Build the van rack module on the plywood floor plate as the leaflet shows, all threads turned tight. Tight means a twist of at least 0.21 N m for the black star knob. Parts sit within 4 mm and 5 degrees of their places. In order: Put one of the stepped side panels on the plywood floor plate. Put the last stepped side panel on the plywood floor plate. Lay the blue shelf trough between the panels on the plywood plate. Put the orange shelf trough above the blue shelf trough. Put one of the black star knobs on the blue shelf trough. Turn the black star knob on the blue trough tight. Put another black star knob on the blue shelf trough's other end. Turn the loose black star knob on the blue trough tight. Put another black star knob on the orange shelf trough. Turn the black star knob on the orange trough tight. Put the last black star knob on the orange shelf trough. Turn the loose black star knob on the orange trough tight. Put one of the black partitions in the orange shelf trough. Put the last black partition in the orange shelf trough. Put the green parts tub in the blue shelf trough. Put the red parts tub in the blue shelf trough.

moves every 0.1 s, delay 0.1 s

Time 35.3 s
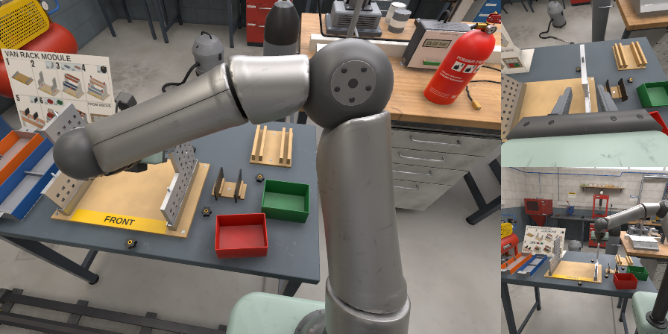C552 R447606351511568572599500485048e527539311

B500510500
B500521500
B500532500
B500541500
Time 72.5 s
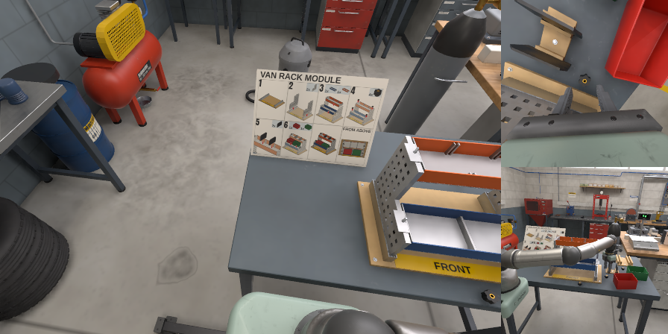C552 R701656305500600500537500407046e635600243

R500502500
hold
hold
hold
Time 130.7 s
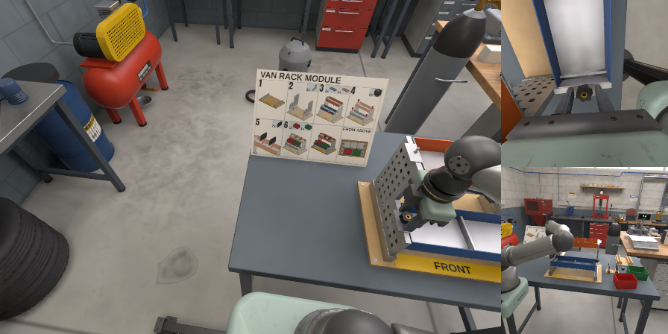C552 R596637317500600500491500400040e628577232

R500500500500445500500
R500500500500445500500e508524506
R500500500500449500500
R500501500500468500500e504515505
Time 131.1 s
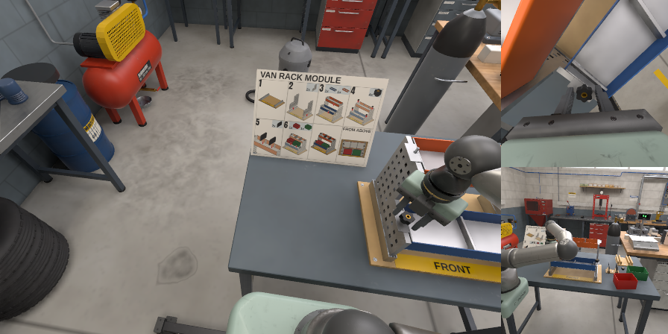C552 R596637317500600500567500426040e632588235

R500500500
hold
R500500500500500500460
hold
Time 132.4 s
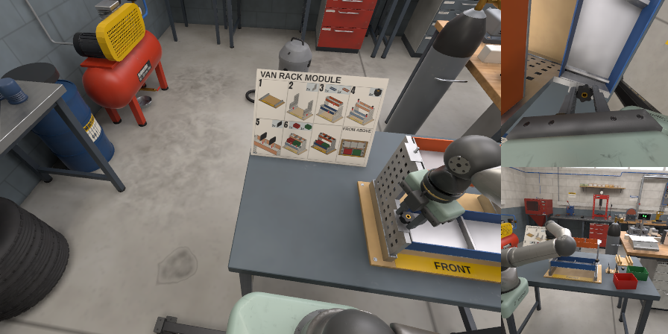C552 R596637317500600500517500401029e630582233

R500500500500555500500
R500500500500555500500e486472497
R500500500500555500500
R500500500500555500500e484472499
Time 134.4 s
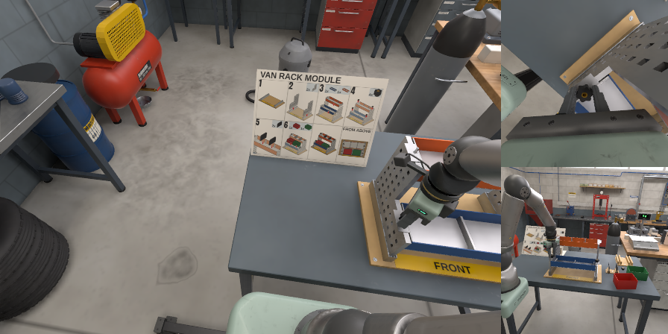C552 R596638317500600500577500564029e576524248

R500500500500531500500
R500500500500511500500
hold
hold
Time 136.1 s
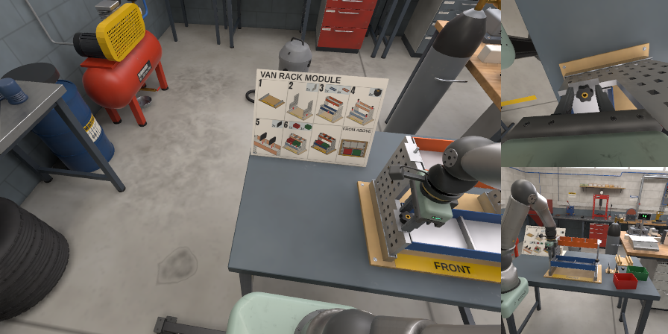C552 R596638317500600500518500598040e587530242

R500500500500445500500e535527486
R500500500500445500500
R500500500500446500500e531530490
R500500500499446500500
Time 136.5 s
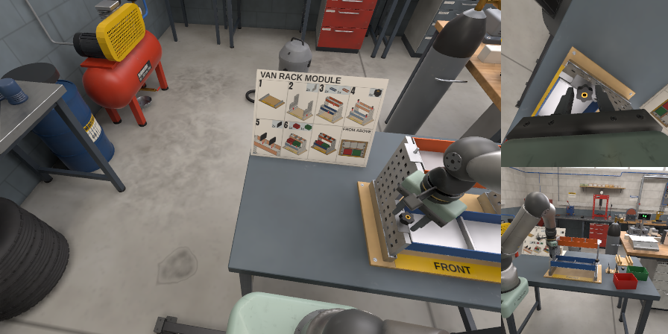C552 R596638317500600501439500579040e602541235

R500500500499445500500e527531495
R500501500500445500500
R500501500500445500500e523531497
R499500500500446500500
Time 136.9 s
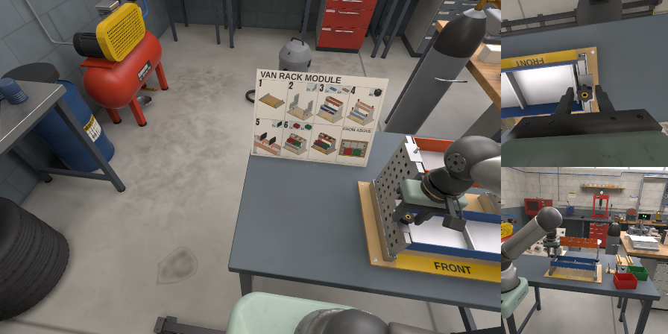C552 R596638317500600500400500508040e614555232

R500500500500446500500e520531500
R500500500500445500500
R500501500500445500500e516529502
R500500500500445500500
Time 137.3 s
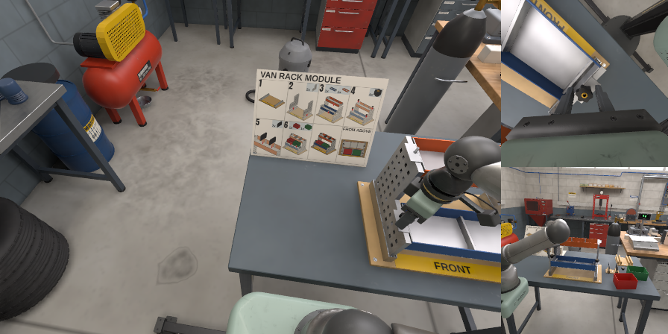C552 R596638317499600500427500432040e623568231

R500500500500445500500e513528504
R500500500500446500500
R500500500500446500500e511528506
R500500500500449499500
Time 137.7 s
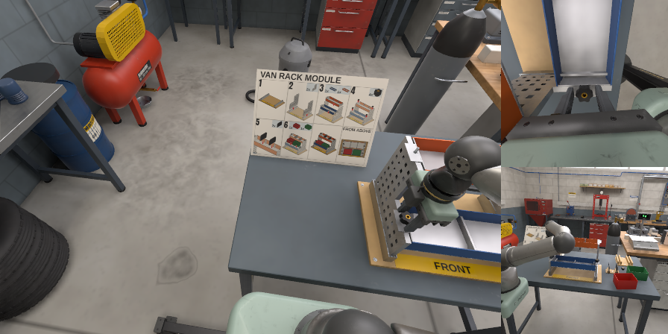C552 R596638317499600500501500400040e629580233

R500501500500468500500
R499500500500489500500
hold
R500500500500500500460
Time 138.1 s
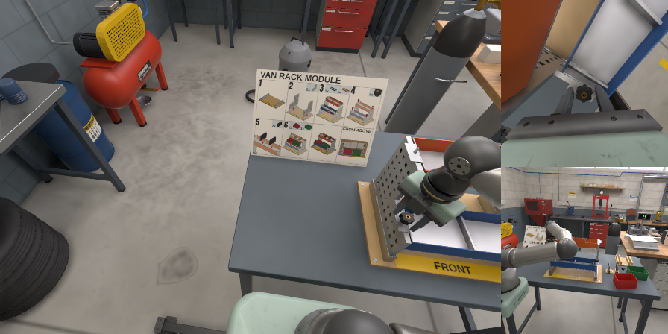C552 R596638317500600500549500413040e631587234

hold
hold
hold
R500500500500504500500
R500500500500523500500e497491498
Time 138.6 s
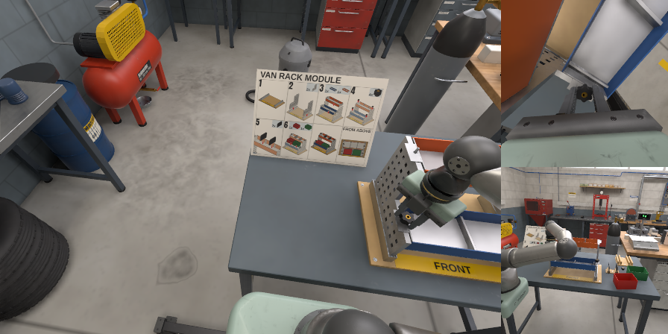C552 R596638317500600500549500413029e631587234

R500500500500544500500
R500500500500553500500e490475495
R500500500500555500500
R500500500500555500500e488473496
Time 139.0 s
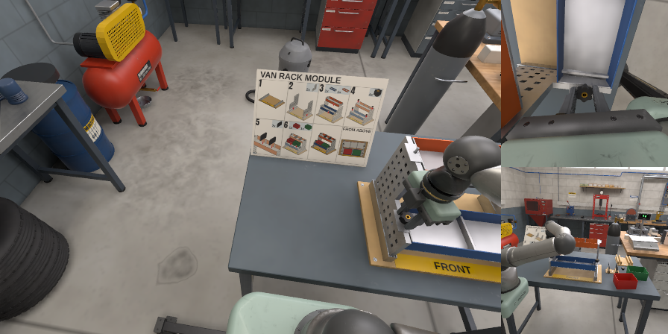C552 R596638317500600500496500400029e629579233

R500500500500555500500
R500500500500555500500e485472497
R500500500500555500500
R500500500500555500500e482471500
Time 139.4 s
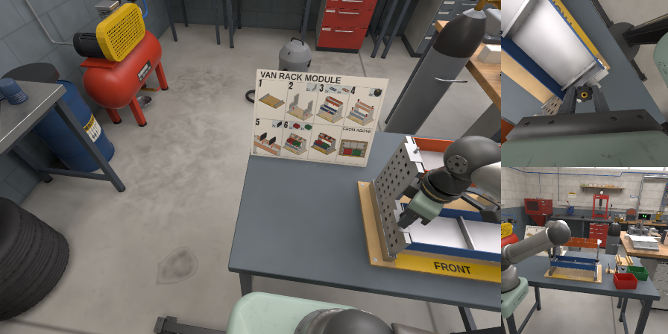C552 R596638317499600500423500436029e623567232

R500500500500555500500
R500500500500555500500e479471502
R500500500500555500500
R500500500500555500500e476471506
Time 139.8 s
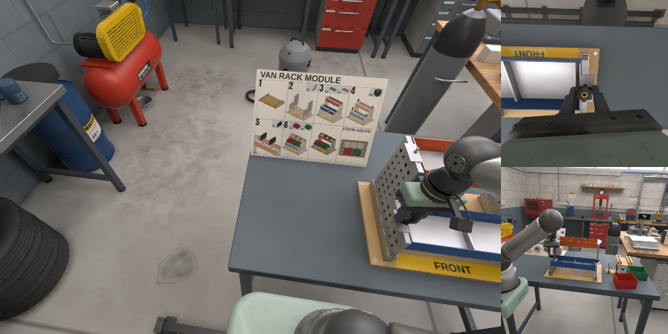C552 R596638317500600500401500515029e614554232

R500500500500554500500
R500500500500555500500e471471509
R500500500500555500500
R500500500500555500500e468473513
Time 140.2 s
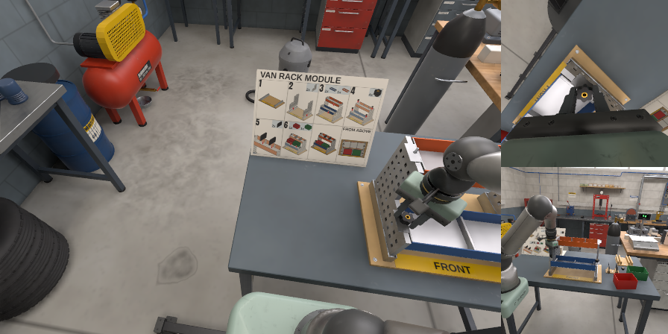C552 R596638317500600500445500583029e602541235

R500500500500554500500
R500500500500554500500e466477517
R500500500500555500500
R500500500499555500500e466482519
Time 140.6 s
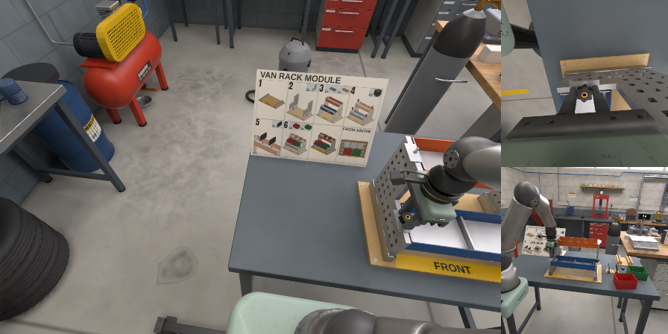C552 R596638317500600500524500597029e588530242

R500500500499554500500
R500500500499554500500e471488518
R500500500499551500500
R500500500500531500500e487495509
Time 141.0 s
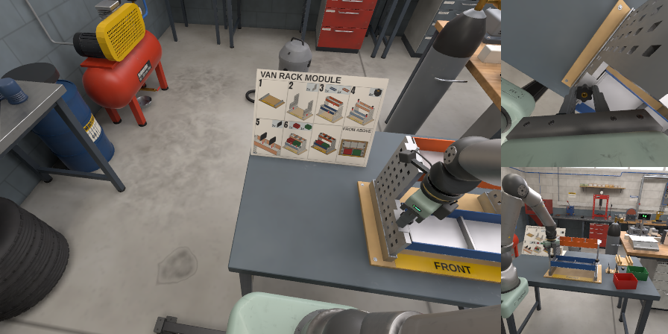C552 R596638317500600500588500547029e573523250

R500500500500511500500
hold
hold
R500500500500499500511
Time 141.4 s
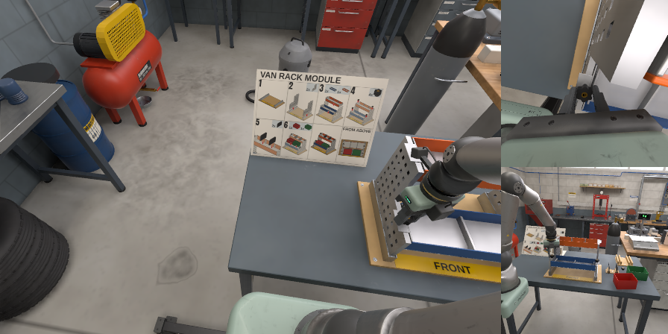C552 R596638317500600500598500520029e570521252

hold
hold
hold
R500500500500496500500
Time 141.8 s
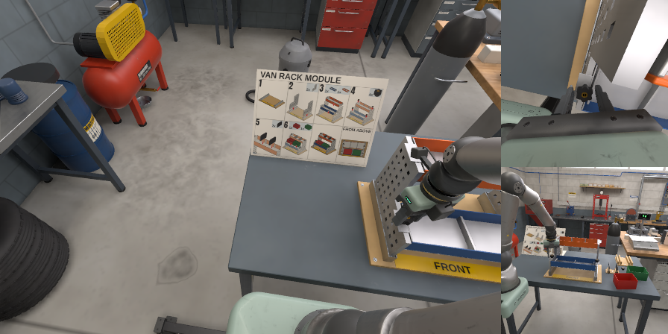C552 R596638317500600500598500521040e570521252

R500500500500477500500e511504494
R500500500500456500500e522508487
R501500500500447500500e528511483
R500500500500446500500e531514482
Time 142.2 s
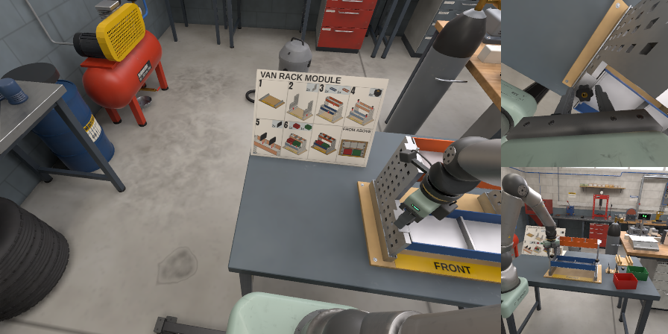C552 R596638317500600500579500561040e574523249

R500500500500446500500
R500501500500445500500e534520482
R500501500500445500500e537524482
R500500500500446500500
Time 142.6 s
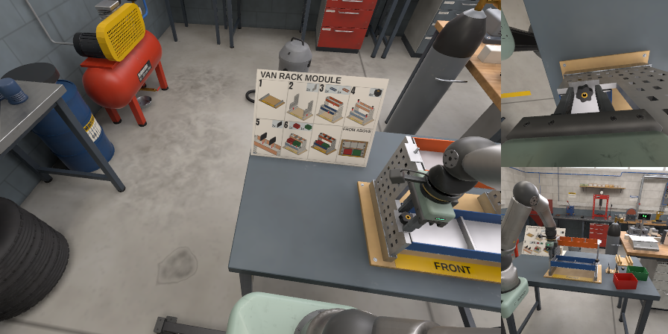C552 R596638317500600500508500600040e589530241

R500500500500446500500e533527486
R500500500500445500500
R500500500500445500500e531530490
R499500500500445500500
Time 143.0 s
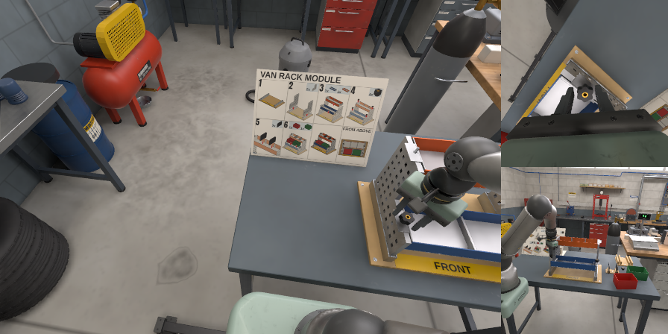C552 R596638317500600500431500572040e603542235

R500501500500446500500e527531495
R500501500500446500500
R500500500500445500500e523531498
R500500500500445499500
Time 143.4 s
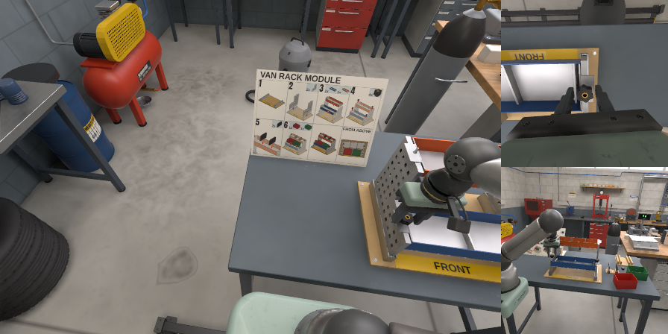C552 R596638317499600500400499498040e615556232

R500500500500445499500e519531501
R500500500500446500500
R500500500499446500500e516529503
R500500500500445500500
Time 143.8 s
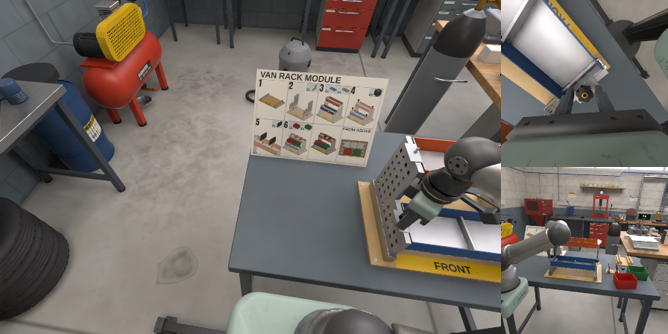C552 R596638317500600500434500425040e623569231

R500501501500445500500e513528504
R500500500500445500500
R500500500500445499500e510526506
R500500500500449500500
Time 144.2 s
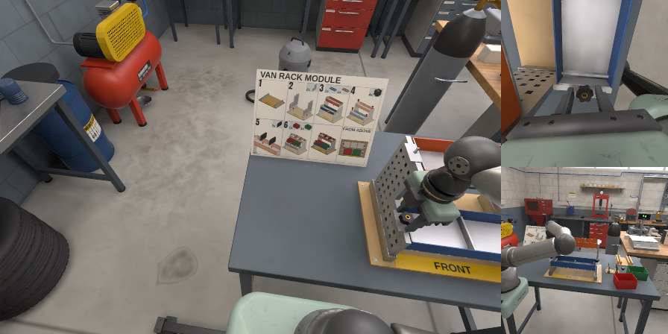C552 R596638317500600500512500401040e629581233

R500501500500468500500
hold
hold
R500500500500500500460
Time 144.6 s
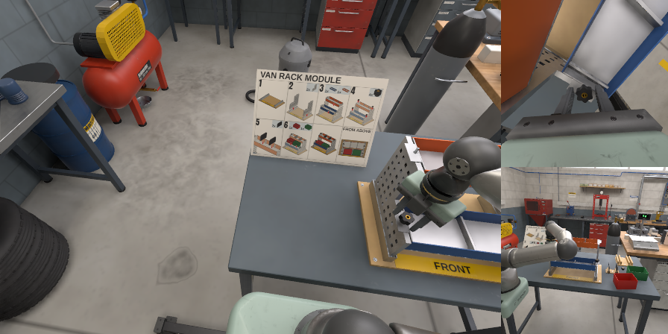C552 R596638317500600500549500413040e632588234

hold
hold
hold
R500500500500504500500
R500500500500522500500e497491498
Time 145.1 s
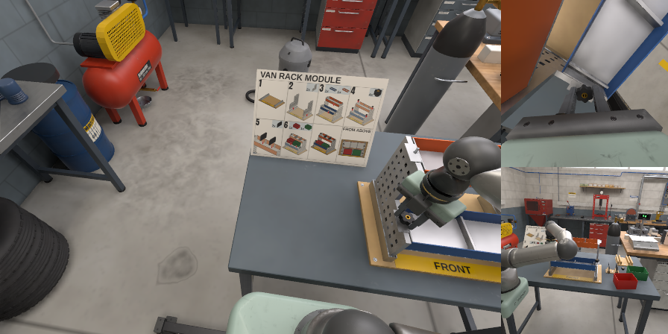C552 R596638317500600500549500413030e632588234

R500500500500540500500
R500500500500549500500e492478496
R500500500500551500500
R500500500500551500500
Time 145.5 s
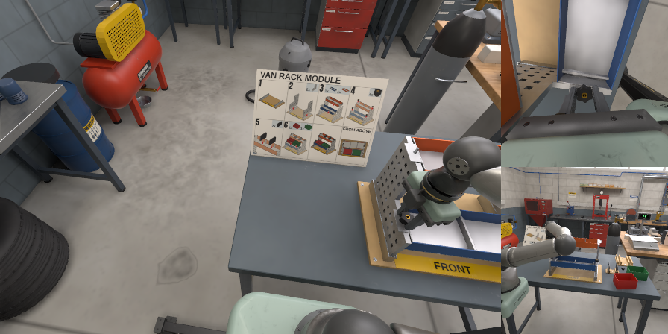C552 R596638317500600500500500400030e629581233

R500500500500550500500e489476497
R500500500500550500500
R500500500500551500500e486475498
R500500500500551500500
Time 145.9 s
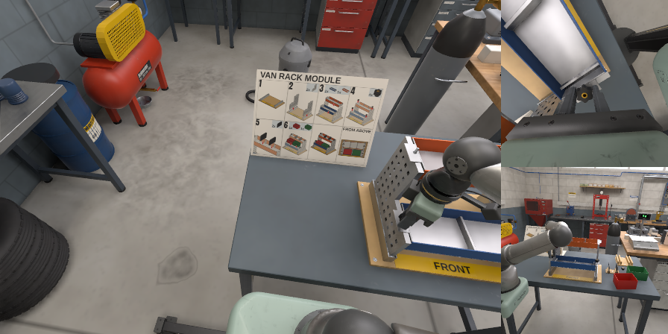C552 R596638317500600500431500428030e624570232

R500500501500550500500e483473500
R500500501500550500500
R500500501500550500500e481473502
R500500501500550500500
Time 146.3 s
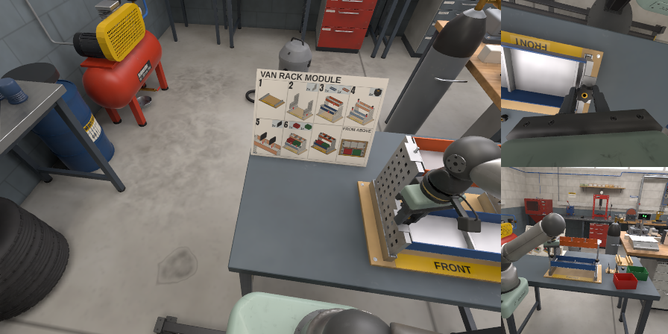C552 R596638317500600500400500497030e616557232

R500500501500551500500e478473505
R500500501500551500500
R501500500500550500500e475473507
R501500500500550500500
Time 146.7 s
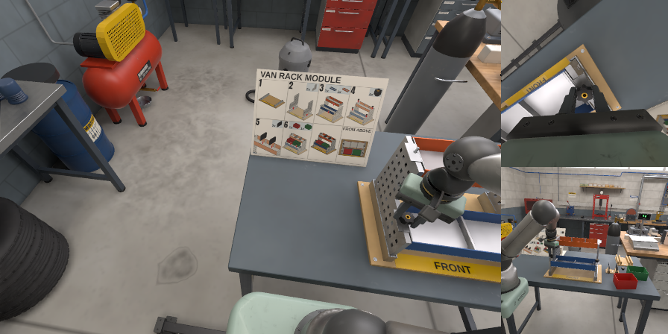C552 R596638317500600500426500567030e606545234

R501500500500551500500e471474511
R500500500500551499500e470476512
R500500500500550499500
R500500500500550499500e467478516
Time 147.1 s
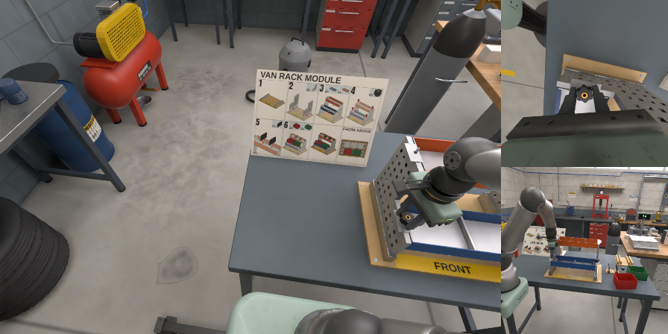C552 R596638317499600500494500600030e594534239

R500500500500550499500
R500500500500549500500e469484516
R500500500500547500500
R501500500500542500500e476489514
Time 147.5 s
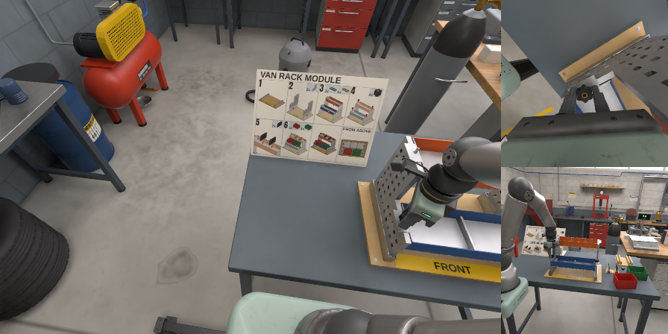C552 R596638317500600500564500577030e581526246

R500500500500538500500
R500500500500534500500e484494510
R500500500500529499500
R500499500500518500500
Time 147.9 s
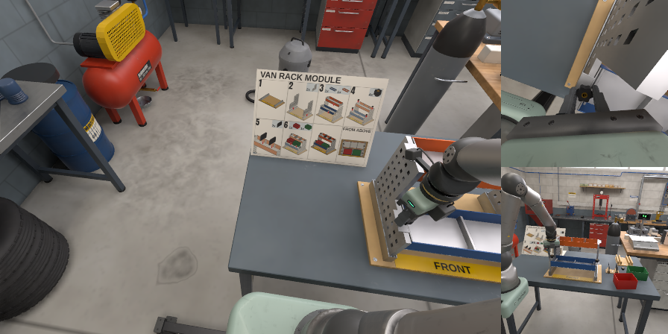C552 R596638317500600500595500531029e572522251

hold
hold
hold
hold
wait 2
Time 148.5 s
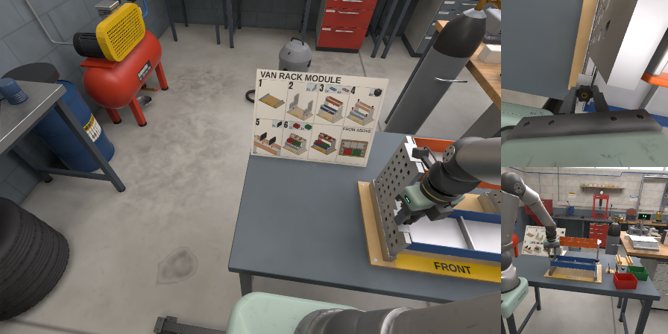C552 R596638317500600500599500517029e570522252

hold
R500499499500502500511
hold
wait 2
R500500500500489500500e507502496
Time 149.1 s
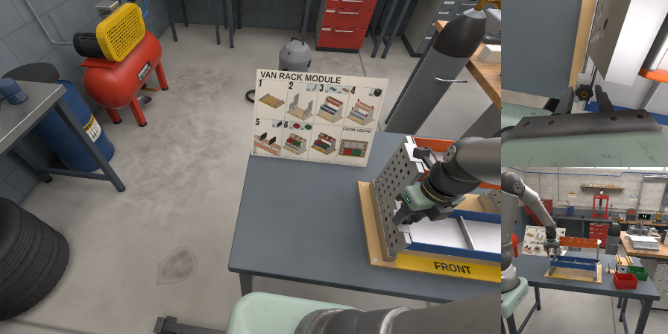C552 R596638317500600500599500515040e569521252

R500500500500467500500
R500500500500453500500e523509486
R500500500500449500500e528512483
R500500500500449500500e531514482
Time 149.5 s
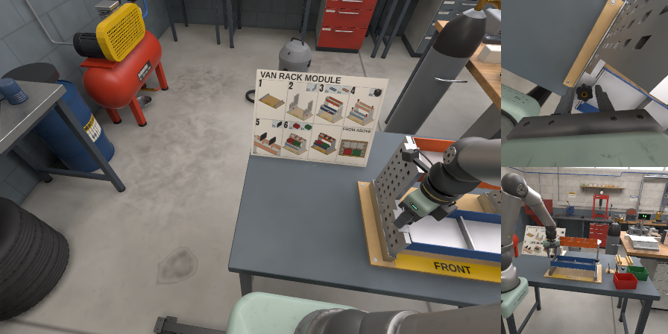C552 R596638317500600500584500554040e575523249

R500500501500449500500
R500500500500448500500e533519483
R500500500500448500500e534523483
R500500500500449500500
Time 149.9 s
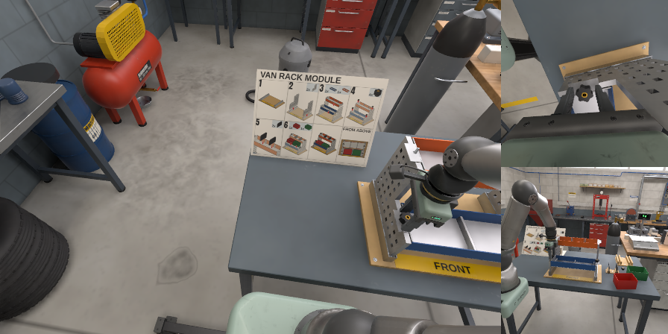C552 R596638317500600500520500598040e589530241

R500500500500449500500e532525487
R500500500500449500500
R500501500500449500500e530528491
R499501500500448500500
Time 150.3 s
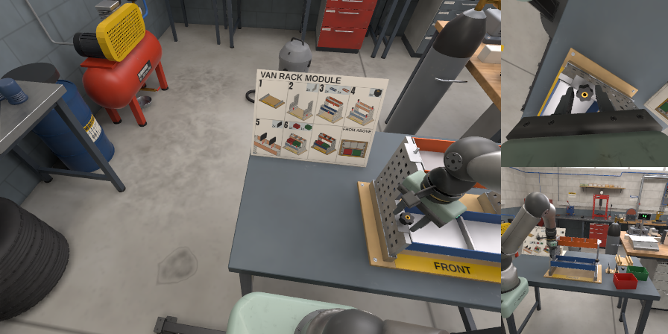C552 R596638317500600500445500584040e602541235

R500500500500448500500e526530494
R500500500500449500500
R500500500500449500500e522529497
R500497500500460499500
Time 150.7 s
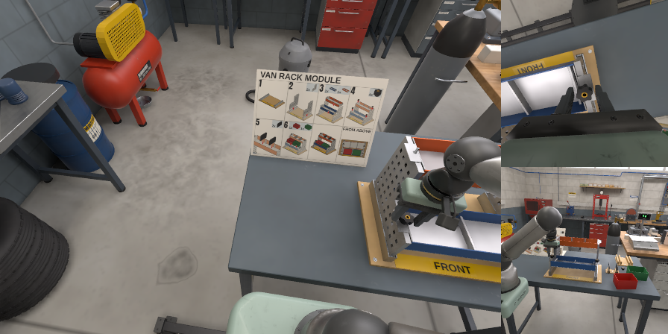C552 R596638317499600500402499520040e614554232

R500492500500481500500
R499485500
R500479500
R500479500e495495497
